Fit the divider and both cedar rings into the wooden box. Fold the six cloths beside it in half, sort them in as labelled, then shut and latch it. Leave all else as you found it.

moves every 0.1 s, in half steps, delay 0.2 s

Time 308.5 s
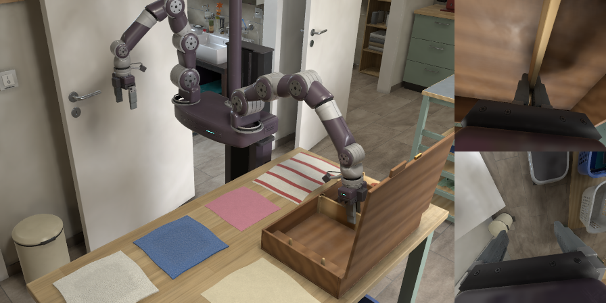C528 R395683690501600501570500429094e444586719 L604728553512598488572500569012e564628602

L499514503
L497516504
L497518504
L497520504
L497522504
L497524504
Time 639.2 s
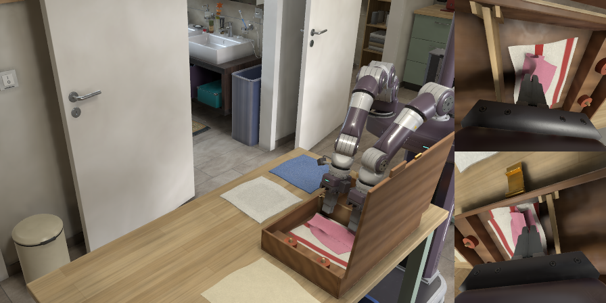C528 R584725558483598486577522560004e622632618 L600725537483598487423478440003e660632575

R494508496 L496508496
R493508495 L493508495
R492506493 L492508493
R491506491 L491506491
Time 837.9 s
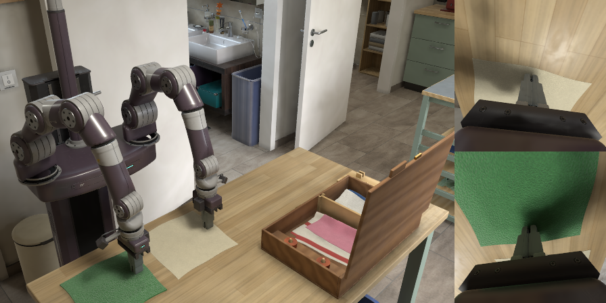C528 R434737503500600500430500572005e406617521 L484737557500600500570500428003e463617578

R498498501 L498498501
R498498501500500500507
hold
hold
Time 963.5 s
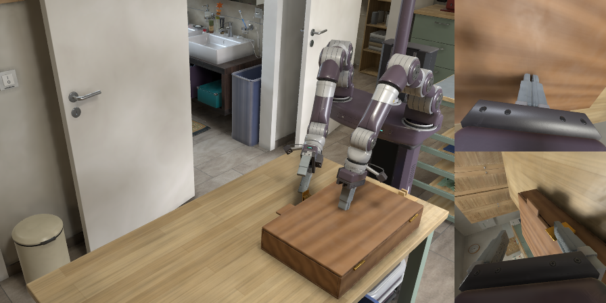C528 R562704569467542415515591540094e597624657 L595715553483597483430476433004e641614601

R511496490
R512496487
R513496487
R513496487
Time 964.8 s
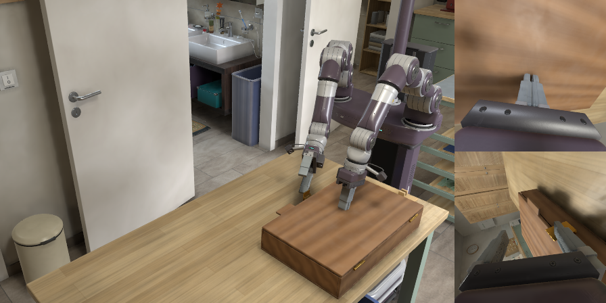C528 R563704569466543416513590541094e598624657 L595715553483597483430476433004e641614601

R499496507 L502492504
R493492522495500494500 L510484511503500501518
R493488548501504493500 L520466521
R497482569505506493500 L528452533500500500517
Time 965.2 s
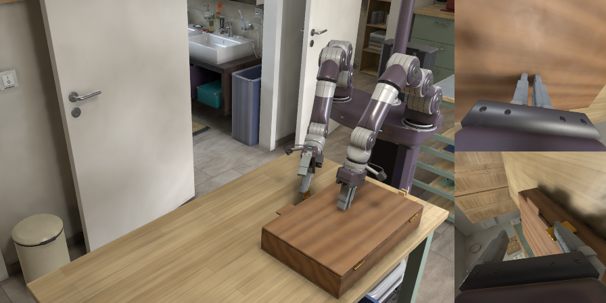C528 R562704570468542415516591539093e597623658 L595713552482597483430476433031e642613602

R497480578508508494500 L531446538
R496482576511508495500 L531448538500500500518
R497482573512510494500 L531454538
R499482577512510494500 L533456539500500500507
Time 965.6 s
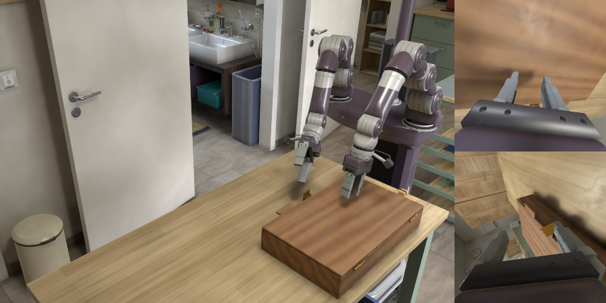C528 R562700585466548419522588542093e597613666 L601703560482597483430475433066e647602608

R502484580511510495500 L537458542
R504482583511508495500 L542460548498500501507
R503482586511508495500 L546462551497500504500
R504482588511508495500 L548464554497500504507
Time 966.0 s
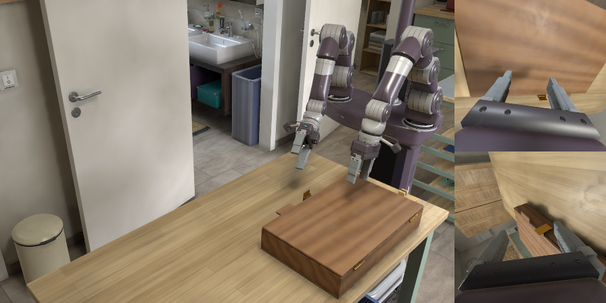C528 R562696601463555425529583547093e599604676 L609695568481597482431474433080e655593617

R504484588511508495500 L550466553497500504500
R504484588511510495500 L550466553497500504507
R504482588511510495500 L547468553
R506484582511508495500 L545470549498500501500
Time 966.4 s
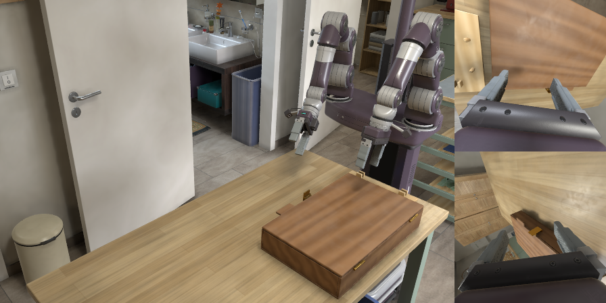C528 R563693619461562432535578551093e602596687 L619688579478595480432470434094e665584628

R504490552 L530480532
R501496520504502498500
hold
L499500498
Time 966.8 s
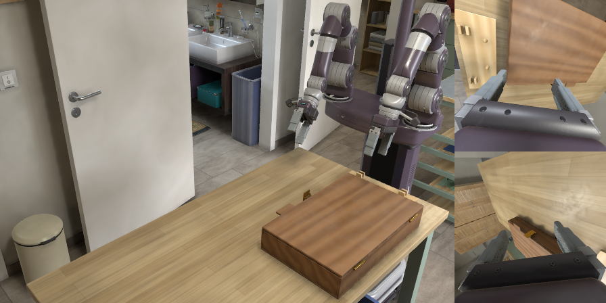C528 R564690630461566436539575553093e605591695 L625683586477595478432468434094e672581635

hold
R502498504
R503496505
R501496506 L500498504
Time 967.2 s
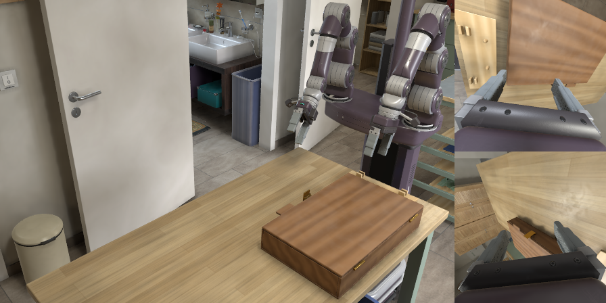C528 R563690630461566436539575554093e605591695 L625684586477595479432469434094e672581635

hold
hold
hold
hold
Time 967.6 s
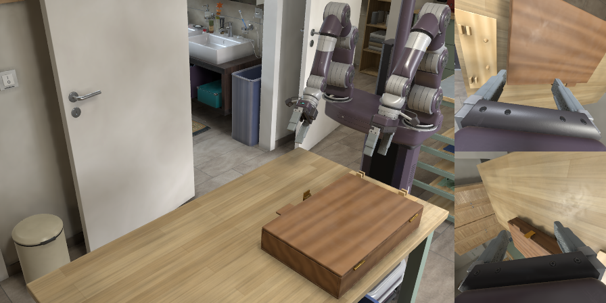C528 R563690630461566436539575554093e605591695 L625684586477595479432469434094e672581635

hold
hold
hold
hold
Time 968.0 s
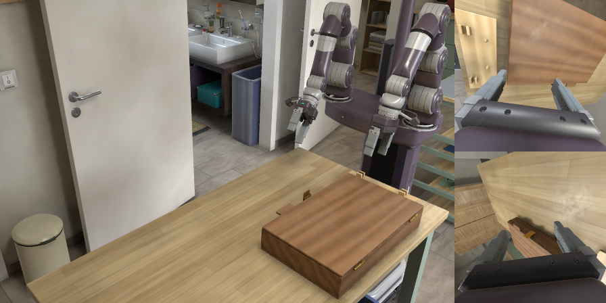C528 R563690630461566436539575554093e605591695 L625684586477595479432469434094e672581635

hold
hold
hold
hold
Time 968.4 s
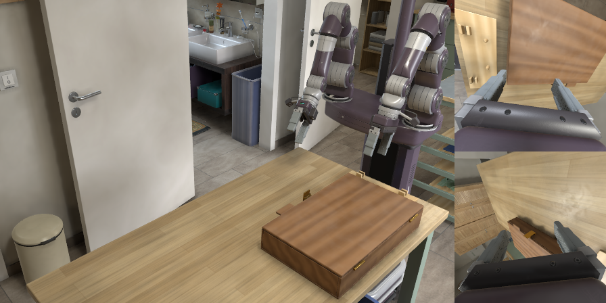C528 R563690630461566436539575554093e605591695 L625684586477595479432469434094e672581635

done
